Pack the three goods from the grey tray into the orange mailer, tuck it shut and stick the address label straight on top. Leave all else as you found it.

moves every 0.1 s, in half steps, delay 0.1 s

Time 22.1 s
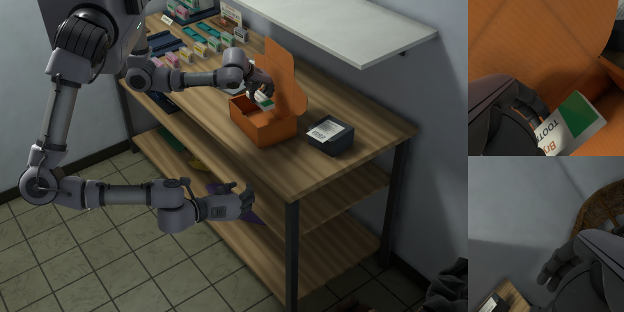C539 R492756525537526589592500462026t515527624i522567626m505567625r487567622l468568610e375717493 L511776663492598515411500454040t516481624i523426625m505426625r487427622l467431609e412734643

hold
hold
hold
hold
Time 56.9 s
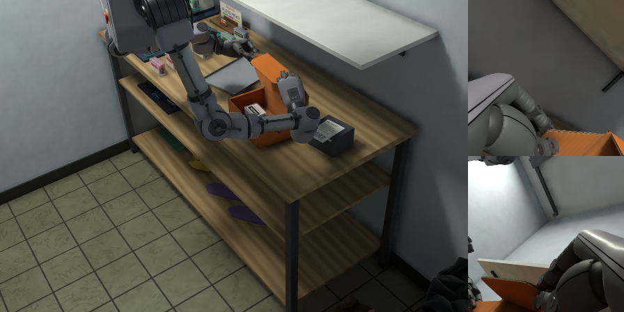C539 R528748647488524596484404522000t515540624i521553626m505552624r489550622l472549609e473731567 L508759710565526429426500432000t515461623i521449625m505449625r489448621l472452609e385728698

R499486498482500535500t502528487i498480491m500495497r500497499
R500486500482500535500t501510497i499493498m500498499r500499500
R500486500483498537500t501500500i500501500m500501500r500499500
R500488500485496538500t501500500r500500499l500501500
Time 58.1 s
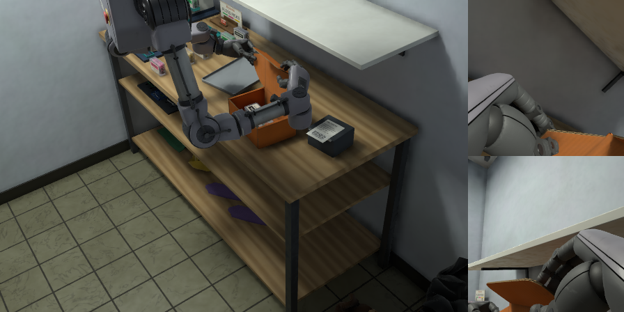C539 R530739646458532585552431551027t515526624i522569626m505567625r487570621l468565610e466731560 L508759711565526429426500433000t515461623i521450625m505449625r489448621l472452609e385728698

R521488472484502536500r500498500
R526490464485508534500t500501500i500499500
R529498454487514531500r500498500
R529508450488520530500
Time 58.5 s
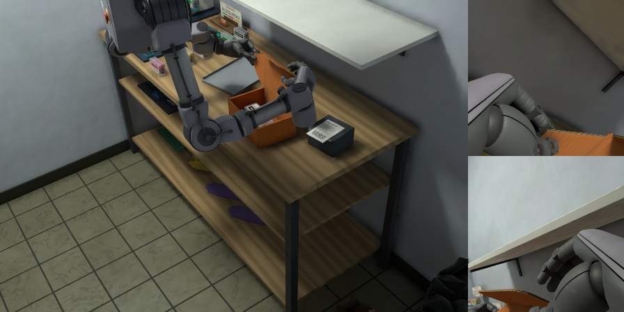C539 R535737638455530584569452554026t515526625i522568626m505568626r487568621l468568609e467729551 L508759711565526429426500433000t515461623i521450625m505449625r489448621l472452609e385728698

R528516450490524528500
R525524454490526528500
R522528459491526527500
R523534465492526529500
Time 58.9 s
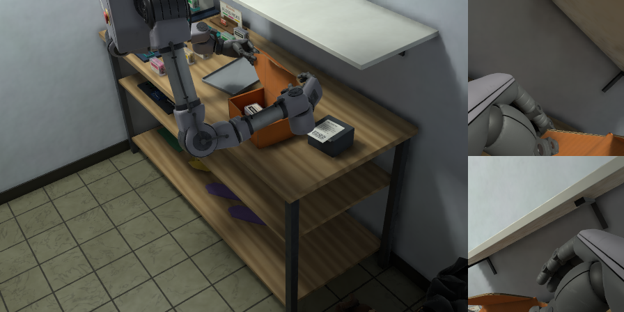C539 R541742628464528589586472543026t515526625i522568626m505568626r487568621l468568609e464726542 L508759710565526429426500433000t515461623i521450625m505449625r489448621l472452609e385728698

R522540468494526528500
R521546472495526530500
R520552475494524528500
R517546483494520524500
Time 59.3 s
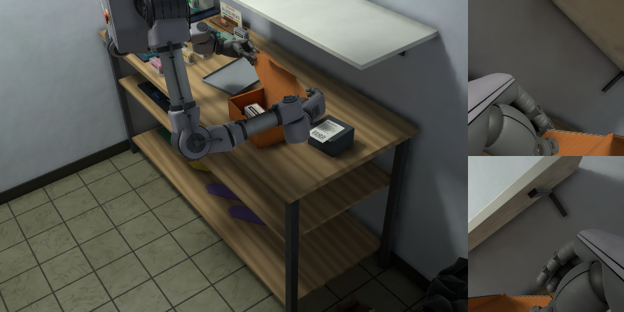C539 R546751622475526593596492528026t515526625i522568626m505568626r487568621l468568609e460726540 L508759710565526429426500433000t515461623i521450625m505449625r489448621l472452609e385728698

R513536488496514517500
R507520495
Li498522489r500504498
hold
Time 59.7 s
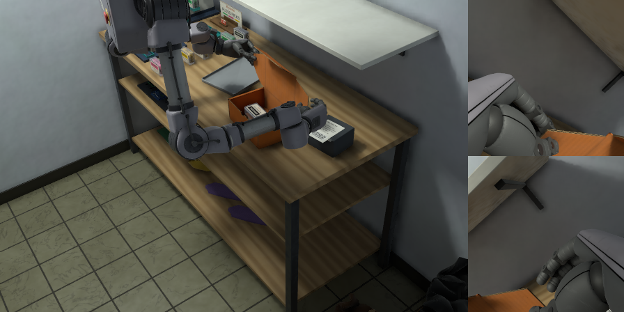C539 R547756621479525594598500522026t515526625i522568626m505568626r487568621l468568609e459727542 L508759710565526429426500433000t515461623i521449625m505449625r489448621l472452609e385728698

hold
R502502510
R504504522
R507508538500502500500
R505510545
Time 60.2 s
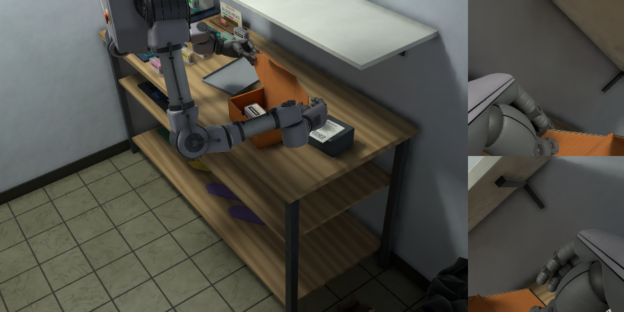C539 R548757625479526594598500521026t515526625i522568626m505568626r487568621l468568609e459729547 L508759710565526429426500433000t515461623i521449625m505449625r489448621l472452609e385728698

R502512549
R497512542t500503500i500497500m500498500r500499500l500499500
R497508529t500506500i499494500m500495500r500496500l501496500
R496504517i499494500m500494500
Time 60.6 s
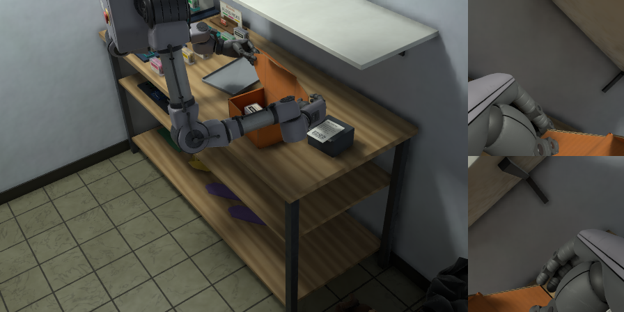C539 R548759634480525595598500521021t515529625i522565626m505565626r487566621l468567609e458732557 L508759711565526429426500433000t515461623i521449625m505449625r489448621l472452609e385728698

R499502507t500506500i499494500m500494500r500496500l501496500
Rt500505500i499494500m500494500r500496500l501496500 Li498523488m500508496
Rt500505500i499494500m500494500r500496500l501496500
Rt500505500i499493500m500494500r500496500l501496500
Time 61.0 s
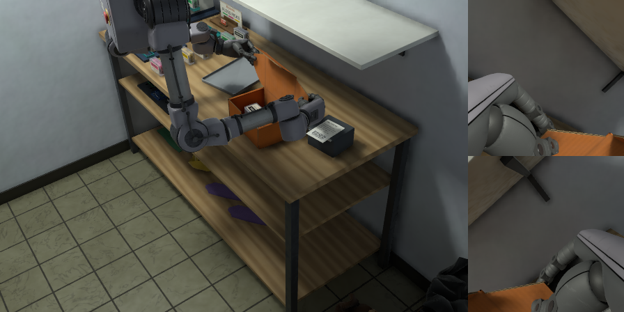C539 R548759635480526595598500521006t515536625i521557626m505558626r488561621l469561609e458732558 L508759711565526429426500433000t515461623i521449625m505449625r489448621l472452609e385728698

Rt500505499i499493499m500494499r500496500l501496500
Rt500506499m500495499r500496500l501496500
Rt501508497i500494498m500498499r501494500l501494500
Rt503522491i499487495m500495497r501492500l502492500
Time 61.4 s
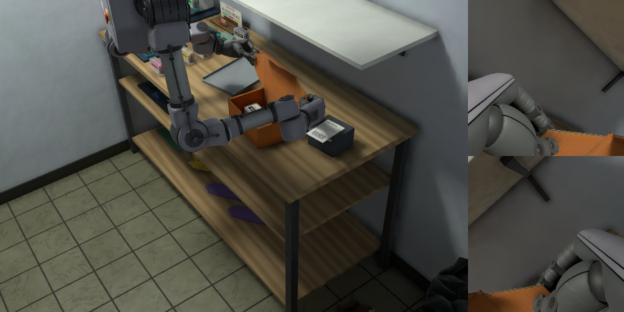C539 R548759635480526595598500521000t515539625i521553626m505554626r488556621l470556609e458732558 L508759710565526429426500433000t515461623i521450625m505448625r489448621l472452609e385728698

Rt505534482i498480491m500491495r501492500l501493500
R492500497500504500500t506537479i498479489m500490494r500494497 L497500497500498500500
R483500494500508500500i498478489m500489495r501492496 L493500492500492500500
R473500491498518501500l500499500 L483502485500482500500
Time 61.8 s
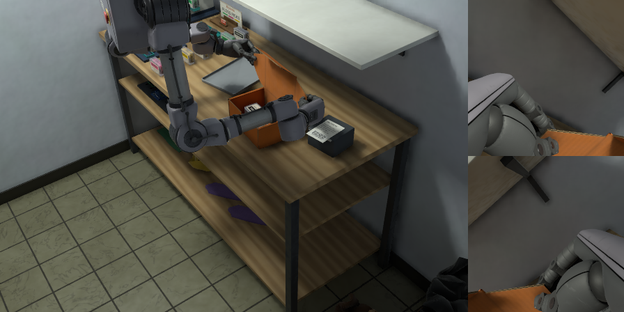C539 R547759634482526595598500518000t514541624i521552626m505553625r489554622l472549609e455732557 L507759710567526430428500431000t515461623i521449625m505449625r489448621l472452609e384729696

R467500494501528502500r501493497 L478500478500472500500
R462500498501534502500t506535480m500489494 L476500473500468500500
R460498501500534500500 L477498468500466500500
R459498506500530500500 L479498459500470500500i498524487r500503499
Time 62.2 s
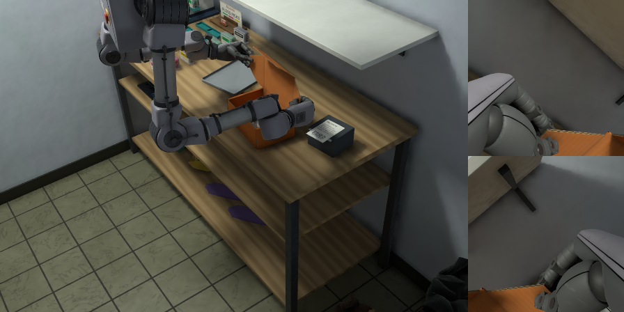C539 R540759632503527596600500497000t514541623i521553626m505553625r489553622l472549609e438732562 L503759706580526446444500417000t515461623i521449626m505449625r489448621l472452609e379729677

R461498509503524501500 L483498451498476501500
R471498509503514501500 L489498455500486500500
R484500509500508500500 L493500462500494500500t504474488i498519491m500505497r500501500
R494500507500502500500 L496500474t501490497i499507498m500501500r500499500
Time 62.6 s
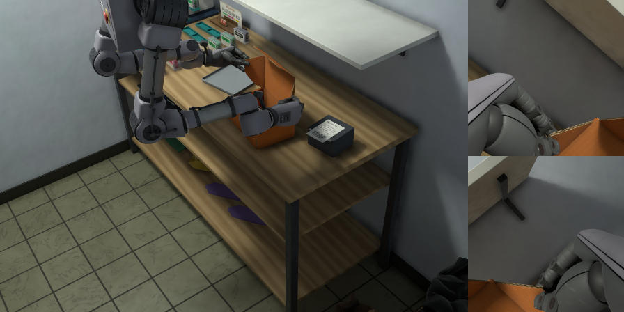C539 R535759633515526595599500484000t515541624i521553626m505552625r489551621l472548609e426730570 L500758698586526456454500411000t516462624i521449626m505450624r489451620l472452609e379726658

Ri498477488m500491495 L497500482500504500500t500499499i500499500m500499500
R498500505 L498500484501508502500t499499499m500499500r500498500l500499500
L498500484501512504500t499497499i500501499r500499500l500499500
R498500505 L499500481502514506500t499497499
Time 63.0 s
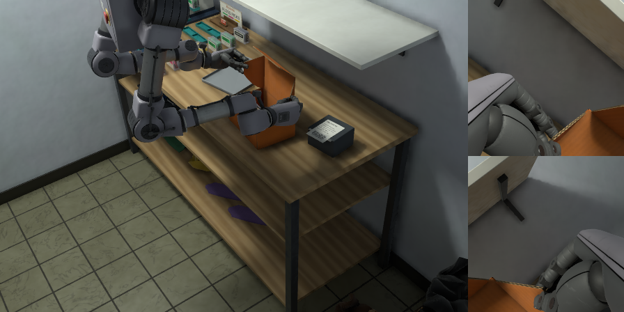C539 R535759633516526595599500484000t515541624i521553626m505552624r489551621l472548609e426730570 L499758695584527453451500413004t516466625i521446626m505447624r489449620l472451609e379725656

L500498478505518507500t500499499i500500499m500498500r500497500l499497500
R497500503 L499498477505522507500t500501499i501493500m500493500r499492501l498490501
L502500478505524507500t500496498i500497498m500496500r500495501l499495500
R498498505 L503500480505524507500t499499498i500497497m500495500r499494501l498493500
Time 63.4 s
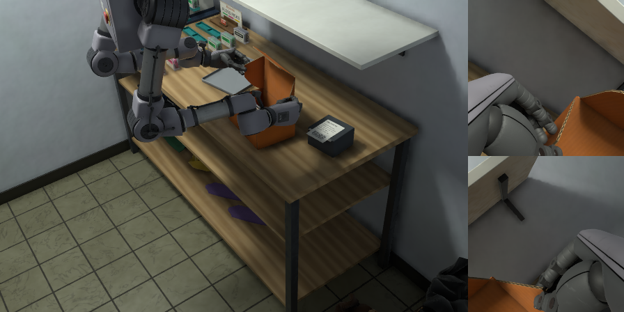C539 R534759633516526595599500484000t515541624i521553626m505552624r489551621l472548609e425730570 L498758691576533444440500420015t516470624i522437626m505442625r488443621l470444610e378725658

Rt507536480m500492496 L506498478506526509500t499499499l499494500
R498500505 L508498477507528508500t499502499i500498497m500494500r499493500l498492500
L511498478509528507500t500507501i501494499m500492501r499492500l498491500
L509498490507522506500t500507501i501492500m500492501r499492500
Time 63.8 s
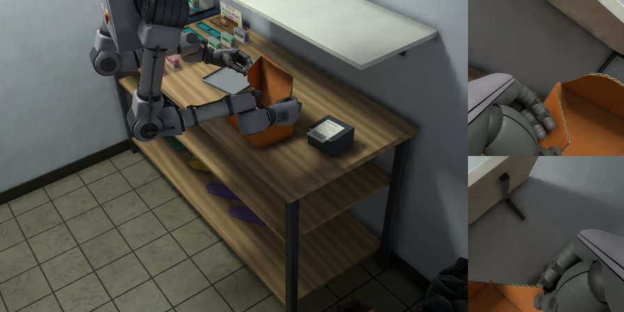C539 R534758634515526595599500484000t515540624i521552626m505552624r489551621l472548609e425730571 L499758686562540433427500432023t515472624i522433623m505435625r488435621l468435610e380727663

R498500501 L501498508504516505500m500496500l499495500
L481500540503510503500t500503500i501494501m500496500r500496500l499495500
R497500503 L462500567
L455500581i500497501
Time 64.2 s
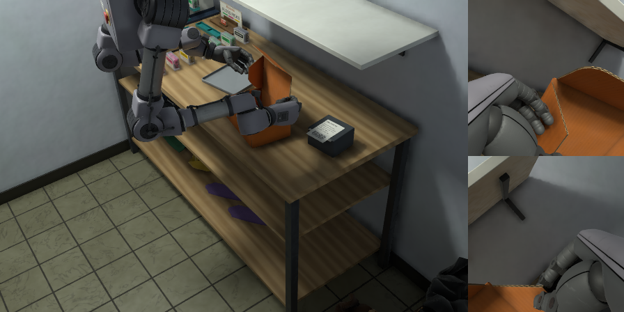C539 R534758634515526595599500485000t515541624i521552626m505552624r489551621l472548609e425730571 L496758693556543429421500438035t515477624i523426624m505429625r487429621l467428610e375727678

L465498579500500496500t500502500i500498501m500498500r500498500l500498500
L495496564503496486500i500501501
L530492548504492477500i500502501
L559490530506490472500i500503500
